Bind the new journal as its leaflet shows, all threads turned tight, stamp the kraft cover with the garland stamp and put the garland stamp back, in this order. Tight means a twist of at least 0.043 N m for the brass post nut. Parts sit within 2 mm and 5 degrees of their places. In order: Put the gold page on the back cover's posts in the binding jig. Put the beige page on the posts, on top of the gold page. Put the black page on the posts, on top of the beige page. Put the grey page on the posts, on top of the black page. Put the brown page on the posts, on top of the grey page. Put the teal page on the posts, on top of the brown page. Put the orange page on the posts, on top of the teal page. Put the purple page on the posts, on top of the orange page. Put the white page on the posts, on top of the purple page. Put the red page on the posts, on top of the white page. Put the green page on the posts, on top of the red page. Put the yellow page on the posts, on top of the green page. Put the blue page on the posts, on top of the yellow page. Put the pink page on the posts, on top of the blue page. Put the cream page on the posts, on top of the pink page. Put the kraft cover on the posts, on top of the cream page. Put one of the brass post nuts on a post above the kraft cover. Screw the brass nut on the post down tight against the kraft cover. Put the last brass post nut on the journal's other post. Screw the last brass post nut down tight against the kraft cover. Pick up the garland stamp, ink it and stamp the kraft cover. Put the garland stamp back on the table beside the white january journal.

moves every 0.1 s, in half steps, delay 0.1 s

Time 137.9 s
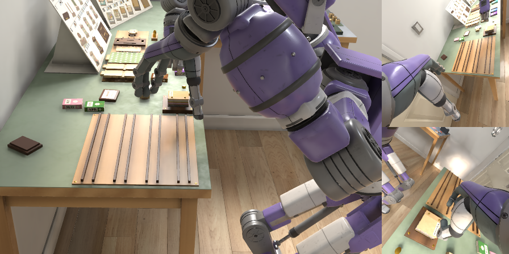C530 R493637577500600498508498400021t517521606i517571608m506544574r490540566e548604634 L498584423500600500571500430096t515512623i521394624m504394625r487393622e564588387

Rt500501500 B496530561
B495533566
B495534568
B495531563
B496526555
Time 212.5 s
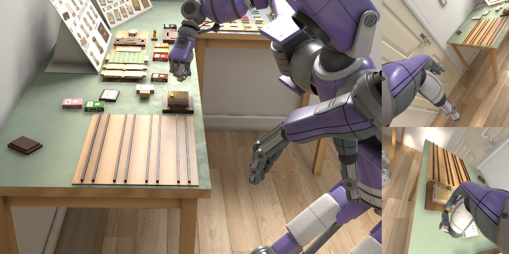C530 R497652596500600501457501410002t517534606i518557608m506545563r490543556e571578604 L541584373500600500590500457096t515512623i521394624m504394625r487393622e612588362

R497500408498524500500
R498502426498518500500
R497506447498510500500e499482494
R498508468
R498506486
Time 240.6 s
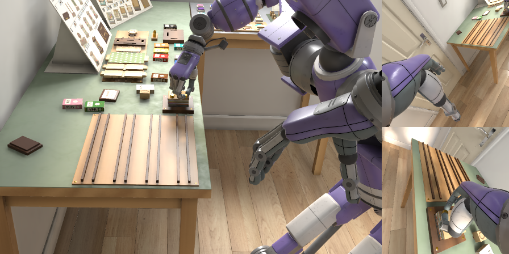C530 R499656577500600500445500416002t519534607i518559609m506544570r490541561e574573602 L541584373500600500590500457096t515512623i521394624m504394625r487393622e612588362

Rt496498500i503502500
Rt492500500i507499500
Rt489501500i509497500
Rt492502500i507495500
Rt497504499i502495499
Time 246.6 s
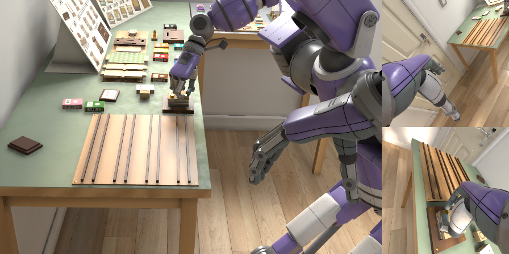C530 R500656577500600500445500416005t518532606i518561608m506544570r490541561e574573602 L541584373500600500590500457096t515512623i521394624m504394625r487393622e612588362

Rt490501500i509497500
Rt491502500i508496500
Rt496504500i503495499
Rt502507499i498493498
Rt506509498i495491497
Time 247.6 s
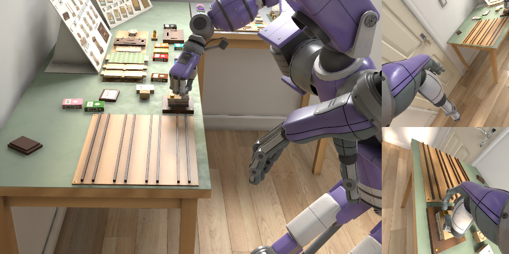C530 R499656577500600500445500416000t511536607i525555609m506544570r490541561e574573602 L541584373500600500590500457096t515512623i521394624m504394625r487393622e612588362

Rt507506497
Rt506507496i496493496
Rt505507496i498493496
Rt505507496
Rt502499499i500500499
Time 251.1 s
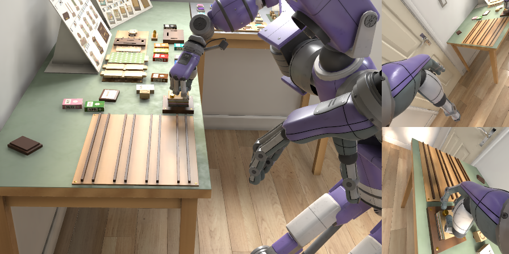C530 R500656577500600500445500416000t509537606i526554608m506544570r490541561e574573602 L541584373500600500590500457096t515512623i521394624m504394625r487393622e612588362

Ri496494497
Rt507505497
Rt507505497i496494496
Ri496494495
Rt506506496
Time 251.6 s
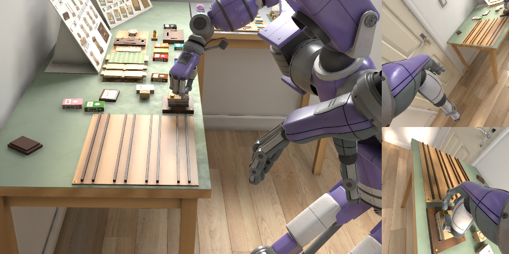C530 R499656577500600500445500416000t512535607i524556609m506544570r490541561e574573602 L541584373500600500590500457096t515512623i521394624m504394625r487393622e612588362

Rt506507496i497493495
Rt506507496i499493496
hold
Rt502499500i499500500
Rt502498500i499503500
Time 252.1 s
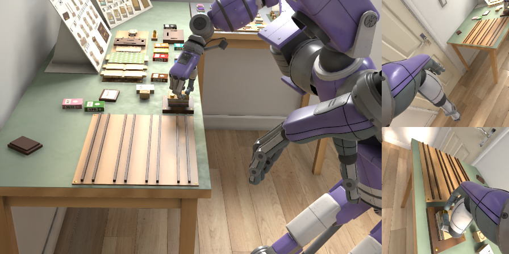C530 R499656577500600500445500416002t517534607i519557609m506544570r490541561e574573602 L541584373500600500590500457096t515512623i521394624m504394625r487393622e612588362

Rt501497500i499504500
Rt498498500i501503500
Rt494500500i505501500
Rt490501500i508498500
R500500500t490502500i508496500
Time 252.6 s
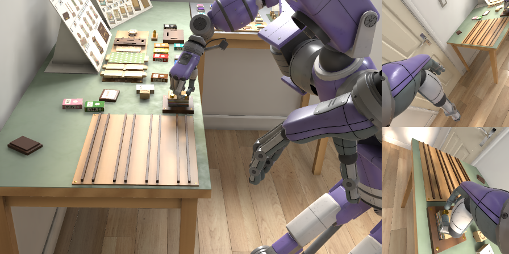C530 R500656577500600500445500416006t514532607i522561609m506544570r490541561e574573602 L541584373500600500590500457096t515512623i521394624m504394625r487393622e612588362

Rt495503499i504495499
Rt501506499i499493498
Rt506509498i496491497
Rt506509498i495492497
Rt506505498
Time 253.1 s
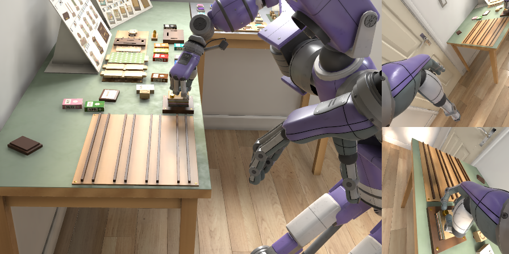C530 R499656577500600500445500416000t509537606i526554608m506544570r490541561e574573602 L541584373500600500590500457096t515512623i521394624m504394625r487393622e612588362

Ri496494496
Rt507505497
Ri496494496
Rt507506497
Ri496493495
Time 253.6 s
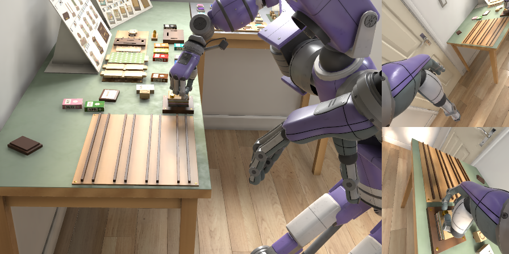C530 R500656577500600500445500416000t513535607i523556609m506544570r490541561e574573602 L541584373500600500590500457096t515512623i521394624m504394625r487393622e612588362

Rt506507496
Rt505507496i499492495
hold
Rt501498500i500501499
Rt500497500i499504499
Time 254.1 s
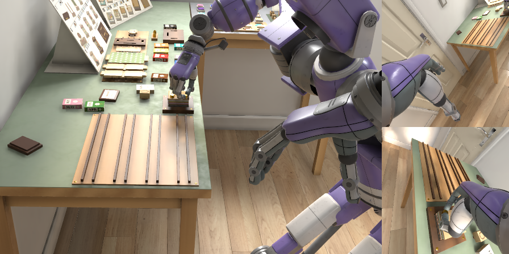C530 R499656577500600500445500416001t518535606i518558609m506544570r490541561e574573602 L541584373500600500590500457096t515512623i521394624m504394625r487393622e612588362

Rt499497500i500504499
Rt495499500i503502500
Rt492500500i508499500
Rt490502500i509496500
Rt493502500i506495500
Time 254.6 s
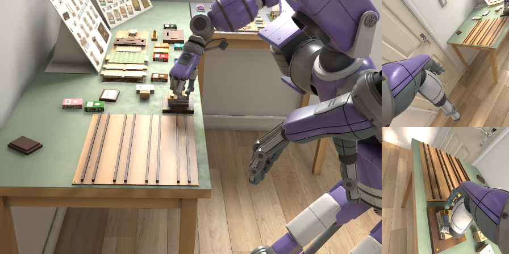C530 R500656577500600500445500416005t512532606i524561609m506544570r490541561e574573602 L541584373500600500590500457096t515512623i521394624m504394625r487393622e612588362

Rt498505500i501494499
Rt503507499i496492498
Rt506509498i494491497
Rt507506498i496494497
hold
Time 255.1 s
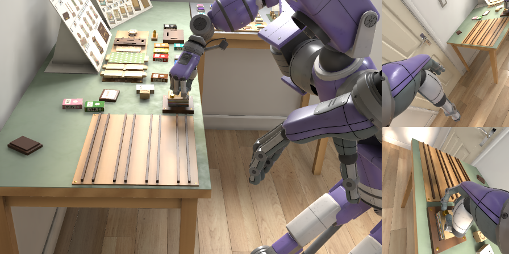C530 R500656577500600500445500416000t509537607i525555609m506544570r490541561e574573602 L541584373500600500590500457096t515512623i521394624m504394625r487393622e612588362

Ri497494496
Rt506506496i496494495
Rt507506496
Ri497493495
Rt506506496i497493495
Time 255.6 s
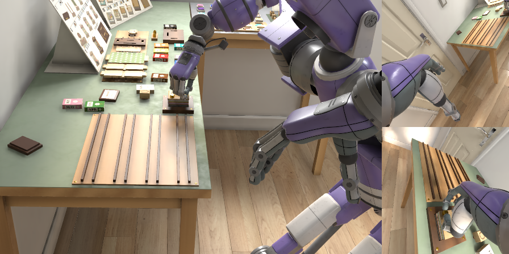C530 R499656577500600500445500416000t514535607i523557609m506544570r490541561e574573602 L541584373500600500590500457096t515512623i521394624m504394625r487393622e612588362

Ri498492496
Rt505507497i499492496
Rt502499500i499500500
Rt501498499i499503499
Rt500497499i499504499
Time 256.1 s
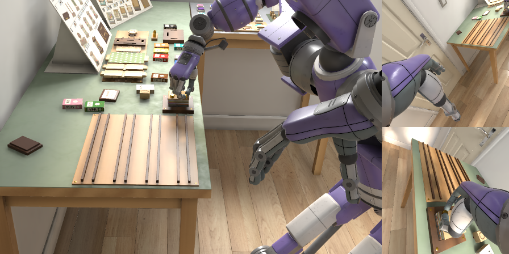C530 R499656577500600500445500416003t518534607i518558609m506544570r490541561e574573602 L541584373500600500590500457096t515512623i521394624m504394625r487393622e612588362

Rt497498500i502503500
Rt493500500i506500500
Rt490502501i509497500
Rt491502501i508496500
Rt496504500i503495499
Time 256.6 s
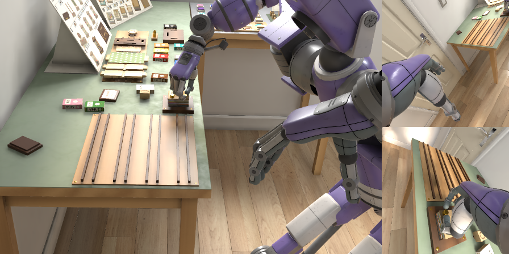C530 R500656577500600500445500416004t510533606i526559608m506544570r490541561e574573602 L541584373500600500590500457096t515512623i521394624m504394625r487393622e612588362

Rt502506499i498493498
Rt506509498i495491497
Rt507506498i495493497
Rt506505498
Rt506505497
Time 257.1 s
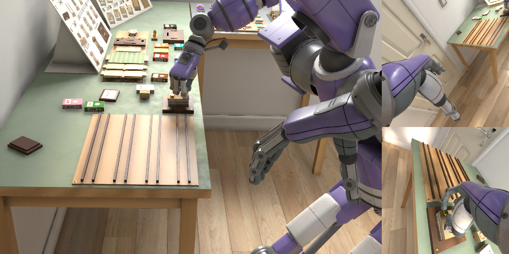C530 R500656577500600500445500416000t510537607i525555609m506544570r490541561e574573602 L541584373500600500590500457096t515512623i521394624m504394625r487393622e612588362

Rt506506497i497494496
Rt506506497
Rt506506497i496493496
Rt506506496
Rt506507496
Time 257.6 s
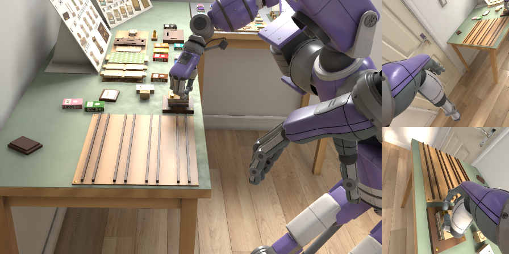C530 R500656577500600500445500416001t514535607i521557610m506544570r490541561e574573602 L541584373500600500590500457096t515512623i521394624m504394625r487393622e612588362

Ri500492496
Rt502499500i499500499
Ri499502499
Rt501497500i499504499
Rt499498499i501503499
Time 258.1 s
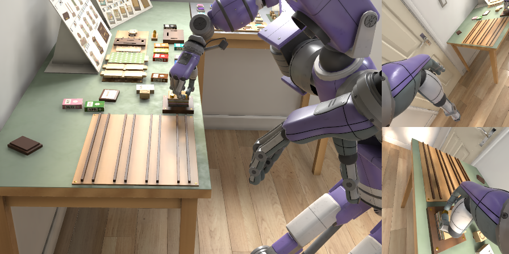C530 R500656577500600500445500416003t518533607i518559609m506544570r490541561e574573602 L541584373500600500590500457096t515512623i521394624m504394625r487393622e612588362

Rt495499500i505501500
Rt491501500i508498500
Rt490502500i509496500
Rt494503500i505496500
Rt500505499i500494498
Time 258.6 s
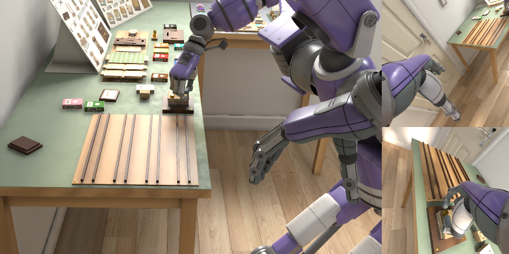C530 R500656577500600500445500416003t508533606i527559609m506544570r490541561e574573602 L541584373500600500590500457096t515512623i521394624m504394625r487393622e612588362

Rt504508498i495492497
Rt506509498i494491497
Rt506505499i496494498
hold
Rt507505497i497494496
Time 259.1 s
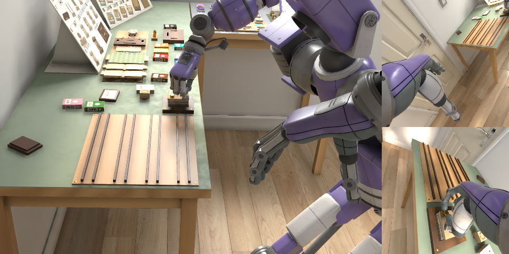C530 R500656577500600500445500416000t510537607i525555609m506544570r490541561e574573602 L541584373500600500590500457096t515512623i521394624m504394625r487393622e612588362

Ri496494496
Rt507506497
Rt507506497
Rt507506497i498493495
hold
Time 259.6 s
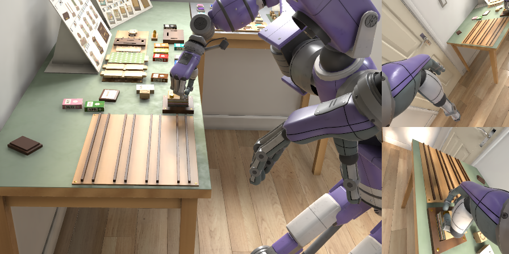C530 R500656576500600500446500416000t515536606i522557610m506544570r490541561e574573602 L541584373500600500590500457096t515512623i521394624m504394625r487393622e612588362

Rt504506497
Rt502504498i499494497
Rt502500499i499500498
Rt502497500i498504499
Rt502497500i499505500
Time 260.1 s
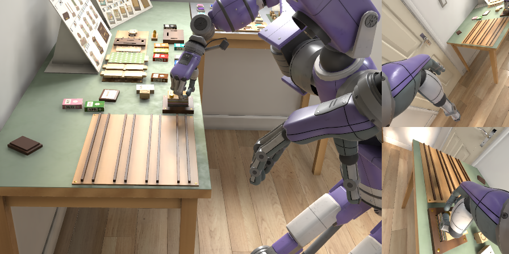C530 R500656576500600500446500416001t517535606i519557608m506544570r490541561e574573602 L541584373500600500590500457096t515512623i521394624m504394625r487393622e612588362

hold
Rt500499500
Rt499499500
Rt500500501
Rt500499500i500501499m500500502r500500501
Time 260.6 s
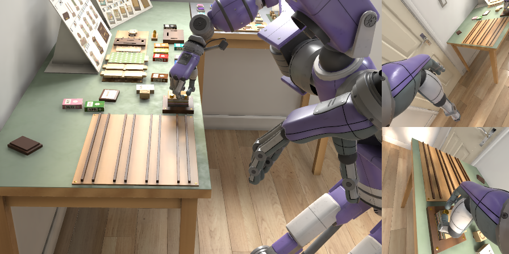C530 R500656577500600500445500416007t518531606i518562609m506544570r490541561e574573602 L541584373500600500590500457096t515512623i521394624m504394625r487393622e612588362

Rt500499500i500502499m500499504r500500504
Rt499499500m500500502r500500504
R500502500t499505500i500495500m500499503
R500504500i500495500
R500506500t500504500i500495500m500500501
Rt500498500i500499500
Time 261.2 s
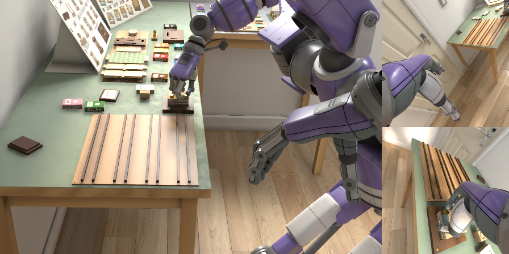C530 R500657577500600500445500416002t517534606i518560608m507543574r490541566e574573602 L541584373500600500590500457096t515512623i521394624m504394625r487393622e612588362

Rt501502498i501496498m500500499
Rt501507495i502491495m500500497r500500497
Rt502512493i503487492
R500500500i502488493m500500497r500500497
Rt500512495i501487493m500500497r500500497
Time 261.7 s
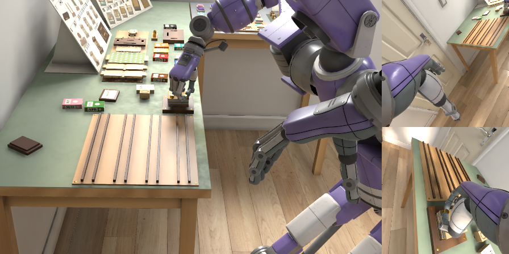C530 R499657577500600500445500416001t519535605i521558607m507543571r490541563e574573602 L541584373500600500590500457096t515512623i521394624m504394625r487393622e612588362

R500500500500504500500m500500497
R499500502500512500500t502513494m500500497r500500497
R499500502500518500500m500500497r500501497
R499500502500522500500
R499500502500524500500m500500497r500501498
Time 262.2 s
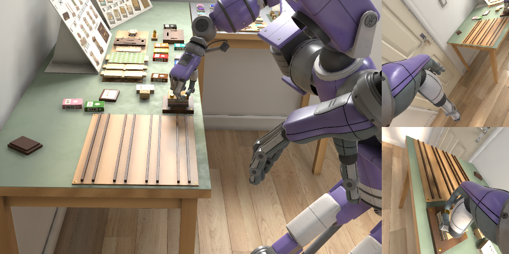C530 R500657576500600500437500422001t517535606i519558608m507544566r490542558e575571601 L541584373500600500590500457096t515512623i521394624m504394625r487393622e612588362

R499500504500526500500
R499500504500522500500m500501498r500501498
hold
R499502502
hold
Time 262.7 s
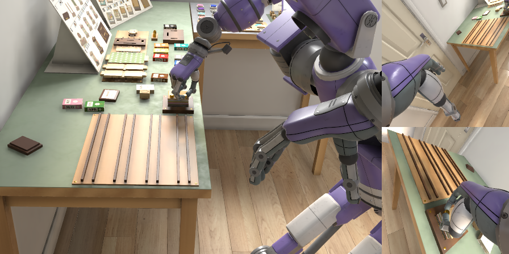C530 R500657577500600499427500432001t517535606i519558608m507544564r490543556e576569600 L541584373500600500590500457096t515512623i521394624m504394625r487393622e612588362

hold
R499500502500510500500
R499500502500520500500
R499500504500526500500
R499502504502526500500
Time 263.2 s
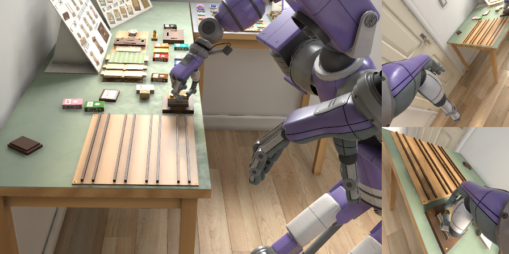C530 R500657576500600499420500440001t516535606i519558608m507545564r490543556e576566599 L541584373500600500590500457096t515512623i521394624m504394625r487393622e612588362

hold
R499502504500506500500
hold
hold
hold
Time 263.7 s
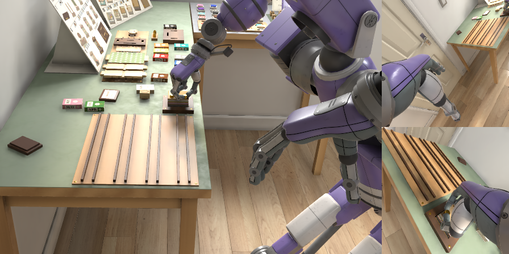C530 R500657576500600500416500445001t515535606i519558608m507545564r490543556e576564598 L541585373500600500590500457096t515512623i521394624m504394625r487393622e612588362

R500500500500500500500
Rt506512494m500501499
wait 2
Rt504511495i502488493
Rt502505498i501495497
Rt500499500i500501500
hold
Rt500498500i500502500
Rt500497501i500503500
Rt499495501i499505500m500500501
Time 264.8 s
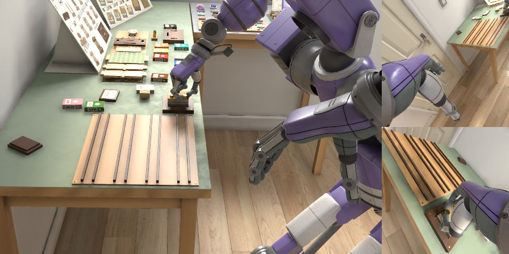C530 R500657576500600500416500445005t516533606i519560608m507545563r490543556e576563598 L541584373500600500590500457096t515512623i521394624m504394625r487393622e612588362

Rt501497500m500499505r500498505
Rm500498507r500499505
Rt502500500m500498508r500500506
Rt501499500i500501499m500500506r500499505
R499484502500502500500t500493500i499507499m500500504r500499505
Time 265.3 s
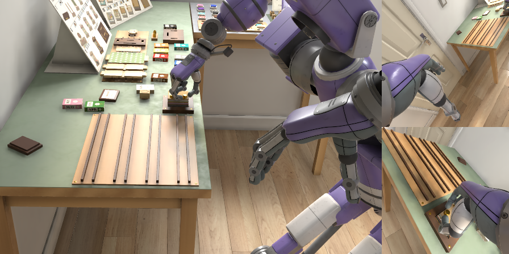C530 R500657576500600500416500445009t517529606i518565608m507543571r490542562e576563598 L541584373500600500590500457096t515512623i521394624m504394625r487393622e612588362

R499464504t499488501i498512499r500499503e523494494
R499454504t498487505i497516506e529492491
R500454502t497486512i498517514e527494491
R500468500t499485515i499516516e519498495
Rt500482512i500515510m500500501
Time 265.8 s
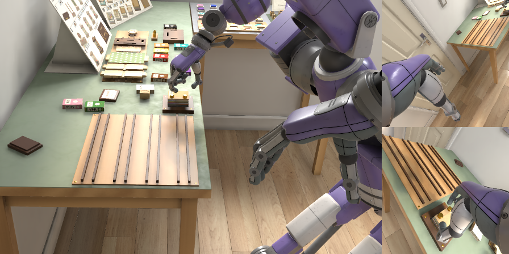C530 R500648577500600500416500446038t515512616i515586619m507543574r490540566e582562596 L541584373500600500590500457096t515512623i521394624m504394625r487393622e612588362

Rt502481506i501511504
Rt502486501i501511499
Rt500493499
Rt499496499
hold
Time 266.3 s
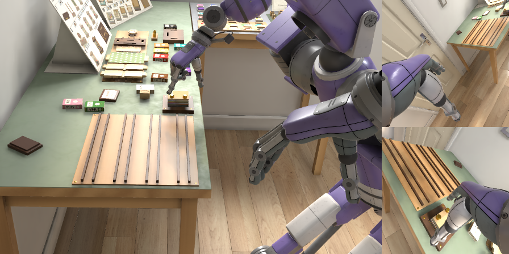C530 R500647577500600500416500446069t516489623i516602625m507543574r490540566e582562596 L541584373500600500590500457096t515512623i521394624m504394625r487393622e612588362

hold
Rm500500502
Ri503504499m499502515
Ri506504499m498518537
Ri507503500m499549546
Rm501557532
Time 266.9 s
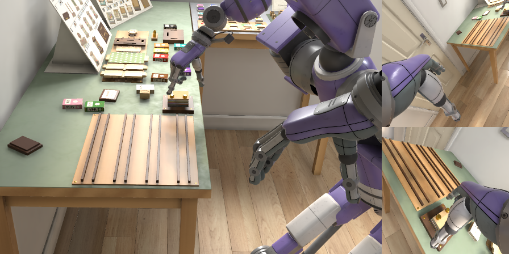C530 R500647577500600500416500446081t515488623i521605625m504562614r490540566e582562596 L541584373500600500590500457096t515512623i521394624m504394625r487393622e612588362

Rm502539511
Ri501501500m501520501
hold
Rm500505500
R498500500t500505502i500498501m500500499
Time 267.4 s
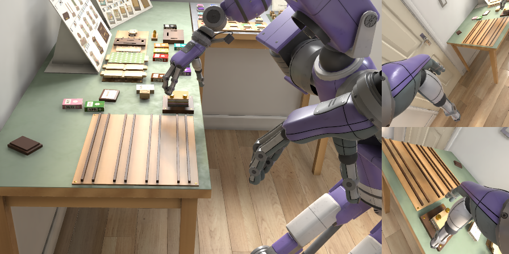C530 R500647577500600500416500446096t515487623i524606624m506606626r490540566e582562596 L541584373500600500590500457096t515512623i521394624m504394625r487393622e612588362

R482500509500508500500t500511501i500494501m500493499
R458500523500518500500t500511501i500489501m500488500
R439500534500528500500t500512500i500487500m500487500
R425500540500534500500i500489500m500487501
R424500540502534501500i500489500m500489501e433486496
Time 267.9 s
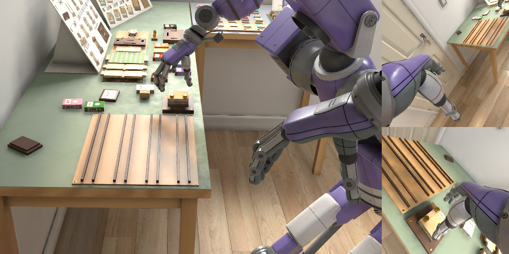C530 R488647583501600499408500462072t515504626i523590625m506591625r490540566e572560596 L541584373500600500590500457096t515512623i521394624m504394625r487393622e612588362

R424500540502534501500t500503498i500495500m500495500
R425504540500534502500t500504500i500496500m500496500
R427508539500534502500t500506500
R443520529500530502500t500505501i500497500m500497500
R465530517500524500500t499500500i501500500m500500499
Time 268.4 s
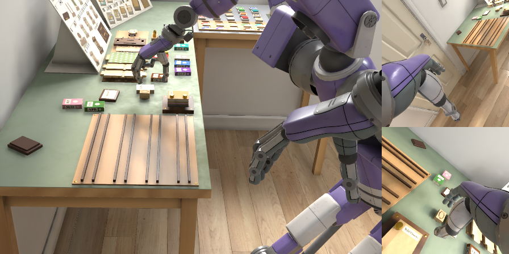C530 R470649593500600499401500490058t515510624i523583626m506583626r490540566e553557593 L541584373500600500590500457096t515512623i521394624m504394625r487393622e612588362

R484528508502514500500t500501500m500501500
R495514503502506501500i500501500m500501500
Rt500501500
hold
R502500501500500500500t500501500i500499500m500499500
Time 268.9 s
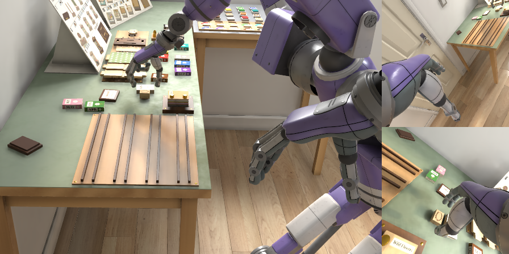C530 R468653594500600500400500497058t515510625i524584626m506584625r490540566e548556592 L541584373500600500590500457096t515512623i521394624m504394625r487393622e612588362

R500512500t500505500i500495500m500495500
R497526497
R497534495t500504500i500495500m500495500
R497530497t500503500i500498500m500498500
R500522498t500499500
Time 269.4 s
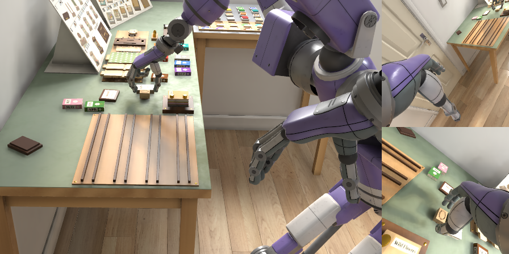C530 R468658593500600500400500497047t515515625i524578626m506578625r490540566e545559592 L541584373500600500590500457096t515512623i521394624m504394625r487393622e612588362

R500512500t500503500i500498500m500498500
R500506502t500501500i500499500m500499500
hold
Rm500501500
Rt500501500i500498500m500499500
Rt500505500i500494500m500495500
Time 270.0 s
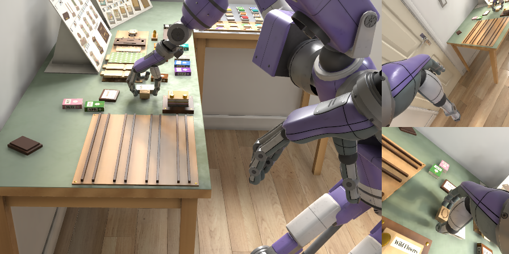C530 R468660594500600500400500497045t515517625i524576626m506577625r490540566e544560592 L541584373500600500590500457096t515512623i521394624m504394625r487393622e612588362

hold
Rt500505500i500494500m500495500
Rt500505500i500494500m500495500
Ri500494500m500495500
Rt500505500i500494500m500495500
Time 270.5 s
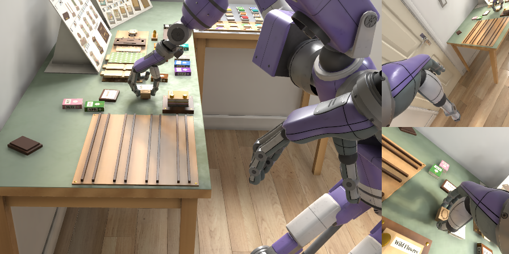C530 R468660593500600500400500497030t515523625i524567626m506569626r490540566e544560592 L541584373500600500590500457096t515512623i521394624m504394625r487393622e612588362

Rt500503499i500498499m500499499
Rt500512497i499495498m500496498r500500499
Rt501520495i499491497m500493497r500500497
Rt502523494i498489497m500490497
Rt502521494r500500497
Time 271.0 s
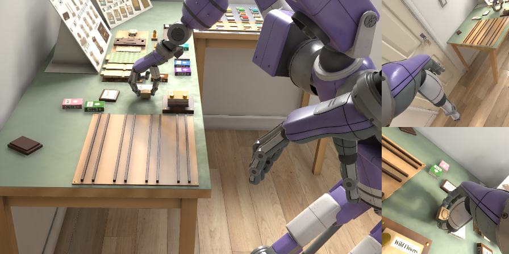C530 R468660594500600500400500497027t515525624i524566625m506568625r490540563e544560592 L541584373500600500590500457096t515512623i521394624m504394625r487393622e612588362

Rt502521494i498488497r500500497
hold
Rm499489496r500500497
hold
R500480498r500501497
R500450498
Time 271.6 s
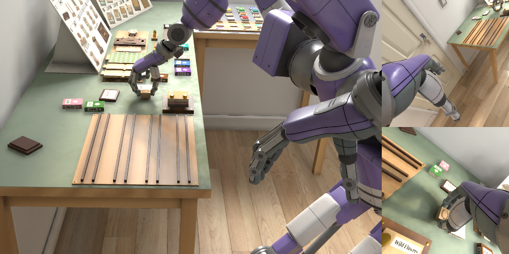C530 R468660593500600500400500497027t515525624i523566626m506567625r490541559e544559592 L541584373500600500590500457096t515512623i521394624m504394625r487393622e612588362

R486432485
R468434465m500490496r500501499
R446454442
R432480427
R426498420
